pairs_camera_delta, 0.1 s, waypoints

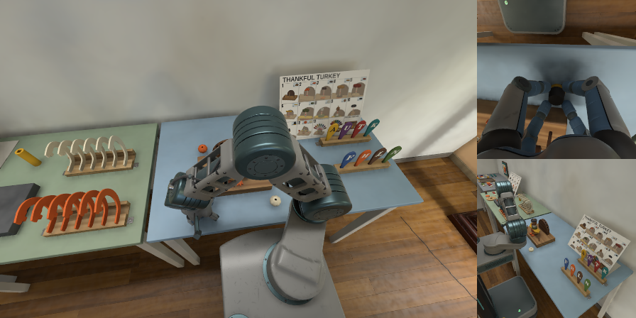R -127 191 746, 9 38 92, -81 -51 29, 36, tips 0 -27 158, 28 0 158, 0 27 158, -28 0 158. Base. Head -7 54. Camera 741, 0 -59 -81

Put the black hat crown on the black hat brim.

position x=+0 y=+0 z=+0 rotation rx=+0.0 ry=-0.5 rz=+0.3 grip=-9 thumb thumb_x=+0 thumb_y=+5 thumb_z=+0 index index_x=-6 index_y=+0 index_z=+0 middle middle_x=+0 middle_y=-5 middle_z=+0 ring ring_x=+5 ring_y=+0 ring_z=+0 | base forward=+0 left=+0 turn_left=+0.0 | head pan=+0.1 tilt=-0.3
